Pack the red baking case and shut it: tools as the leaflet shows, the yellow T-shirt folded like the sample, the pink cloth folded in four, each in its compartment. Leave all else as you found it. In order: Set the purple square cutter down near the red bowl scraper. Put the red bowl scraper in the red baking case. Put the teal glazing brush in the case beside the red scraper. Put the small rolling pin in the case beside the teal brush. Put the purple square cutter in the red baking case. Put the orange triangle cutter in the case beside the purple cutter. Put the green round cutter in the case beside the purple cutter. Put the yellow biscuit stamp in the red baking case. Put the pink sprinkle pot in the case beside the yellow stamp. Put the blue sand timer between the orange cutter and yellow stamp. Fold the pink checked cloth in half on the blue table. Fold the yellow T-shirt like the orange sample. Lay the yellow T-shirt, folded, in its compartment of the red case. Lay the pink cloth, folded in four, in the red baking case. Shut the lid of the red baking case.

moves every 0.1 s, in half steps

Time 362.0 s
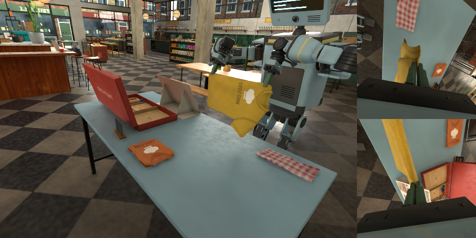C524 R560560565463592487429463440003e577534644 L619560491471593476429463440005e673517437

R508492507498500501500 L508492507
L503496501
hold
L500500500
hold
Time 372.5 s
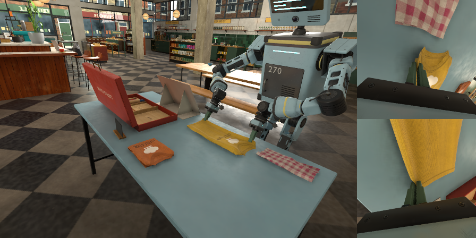C524 R555643560458589483431457442003e588568640 L614643488467590473431457442005e676564446

hold
hold
hold
hold
R507502505500500500524 L507504505500500500523
R513506512 L512506510
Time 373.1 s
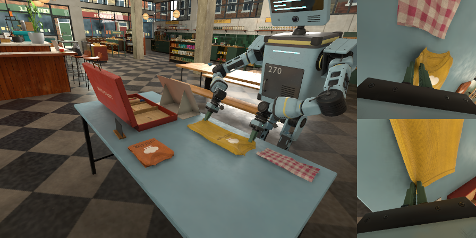C524 R556644561459589483431457442012e588568641 L615644488467590473431457442020e676564446

L509504509
R504498503500500500510 L504498504
R511482504 L505484506
R521464505500500500504 L511470508500500500505
R524454504 L515456512
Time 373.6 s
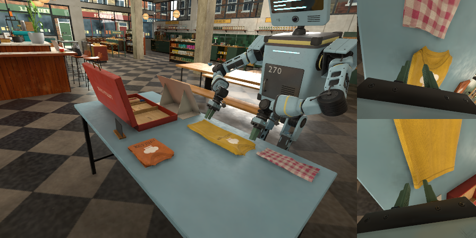C524 R559640562458589483431457442033e588567644 L617641490467590473431457442033e676564446

R527452500501496497503 L520452517500498500503
R524460490502488490500 L518460518506492499500
R519470484506480486504 L515470517513484500504
R518476482507478483500 L513476521515480499500
R519478479507476483503 L510478524515480499503
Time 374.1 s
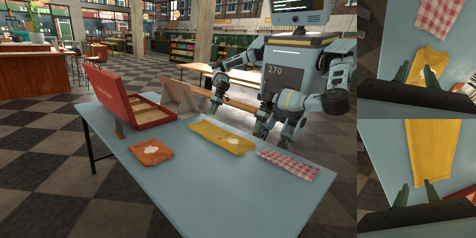C524 R565630560469593482435465432040e586562644 L622631495470592476437462432040e678562444

R519480479505476484500 L507478528515480499500e496500504
R518480478505476484503 L506480530515480499503e492502506
R517482476507478483500 L501482533515480499500
R518484473507478483503 L498486537515480499504
R515484472505476484500 L495484538515480499500
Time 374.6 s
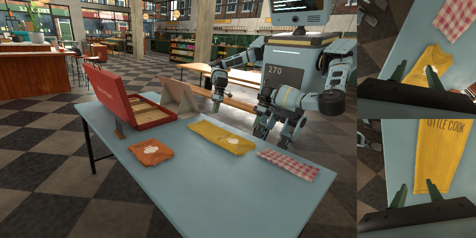C524 R570624552491598483450480416049e582559638 L623625505475596486453475415050e676564446

R515486472507476483503 L493486539515480499503
R512488470508476485500 L489488541516480501500
R512490465506476486504 L488490542516480501503
R511492463507478483500 L483490547515480499500
R507494461507478483503 L481492547515480499503
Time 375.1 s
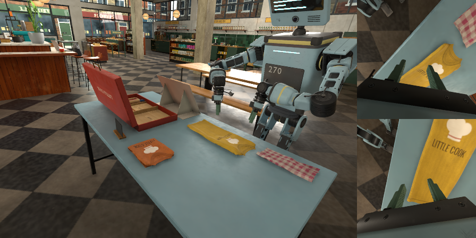C524 R574621543510599489468493406059e579558626 L619622517477597495470489405059e672568452

R504494455505478484500 L478494549515480499500
R503496456506478486500 L477496547515480499500
R500496464505482488500 L480498537513484500500
R501498475503488492500 L486500525509490500500
R500500487501494497500 L491500513
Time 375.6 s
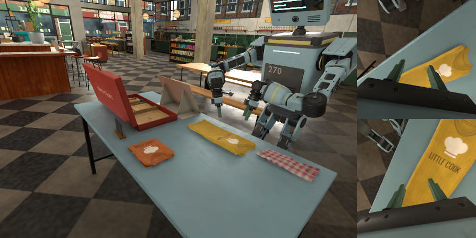C524 R574620533522597496484499401059e579558610 L614621527478598503484499401059e668572460

R500500496
R500500500500500500500
R500500500 L500500500
B501500501
B508495510
L500500500 B520488525
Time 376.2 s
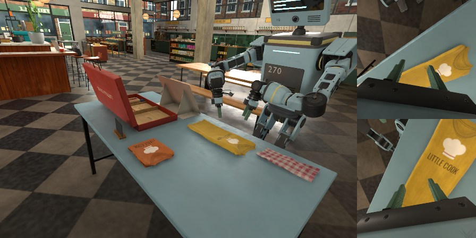C524 R573620531522598496486499401059e577558608 L613621526477597502486499401059e667572460

B533481540
B543477550
B545476553
B541478548
B531483537
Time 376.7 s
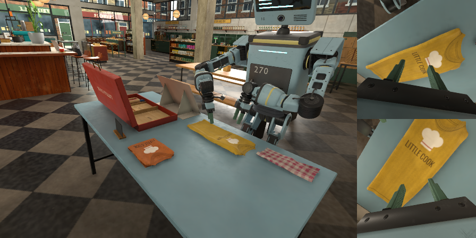C524 R554621508523597500504500400059e546558586 L594621510478598498504499400059e661572456

B516490520
hold
hold
hold
hold
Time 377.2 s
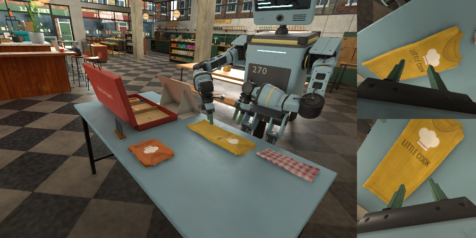C524 R554620506522597501506499400059e541558582 L594621509478597498506499400059e660572456

hold
hold
hold
hold
hold
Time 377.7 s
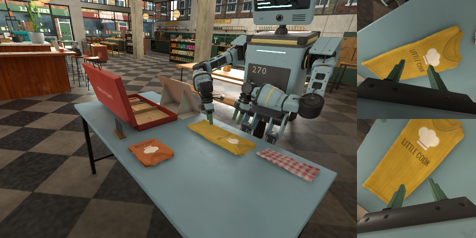C524 R553620506522597501506499400059e541558582 L594621509478597498506499400059e660572456

hold
R501502497500494500500 L496502506500494500500
R503504496500486500503 L493504513500486500503
R505508493500480500500 L488508517500480500500
R506514490500476500500 L484512521500476500500
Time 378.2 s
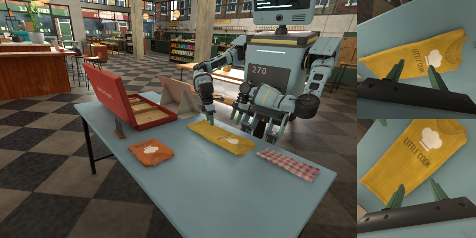C524 R554622505522597503518499402062e542558579 L591622512478598496518499402062e658574459

R506518490501472502500 L484518521500472500500
R506520490501472502500 L486520521500472500500
R508524489500474500500 L487522518501474502500
R509526491500474500500 L486524516501474502500
R509528491500472500500 L488528515500472500503
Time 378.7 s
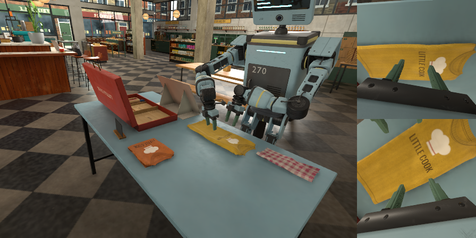C524 R556628502521597509543500410062e545560573 L587628517480597491543500410064e654579467

R508528489500472500500 L487530518500472500500
R512534487500474500500 L488534515500474500500e485508528
R512536487501474502500 L487536513498474501500e481498521
R510542493501478502500 L488540508498478501500e488502520
R507548496500484500500 L493546504500484500500
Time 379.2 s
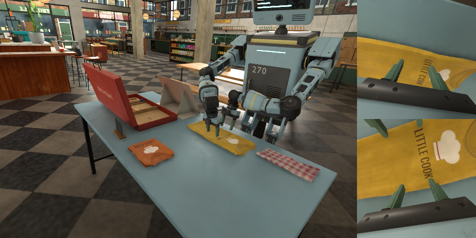C524 R558637500518597514561500421062e551563565 L584637520482597486562500421065e650581475

R504542500498492501500 L498542501
R502530499498498501500 L500530500
R500516500 L500514500501500502500
hold
L500500500
hold
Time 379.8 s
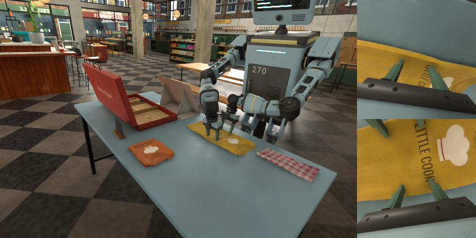C524 R559644500517597514564500423062e554566564 L584644520483597486564500423065e651583477

L500502500
R500506500 L500506500
R499510498 L500510500
R499512498 L500512500
R497512499 L500512500500500500497
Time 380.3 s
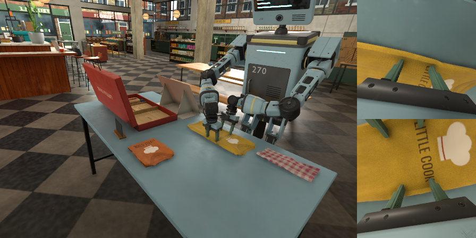C524 R559646499517597514564500423062e555566563 L584646520483597486564500423065e651584478

R500512500 L500510500500500500508
R500510500 L500510500
R501510502
L502508499
hold
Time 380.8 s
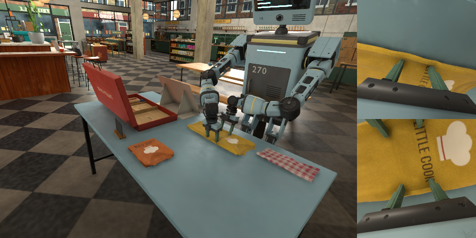C524 R559647499517597514564500423062e555567563 L584647520482597486564501423063e651584478

R500508500
hold
L502506499
R498506501
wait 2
R500506500500500500492 L499506498499500498492
hold
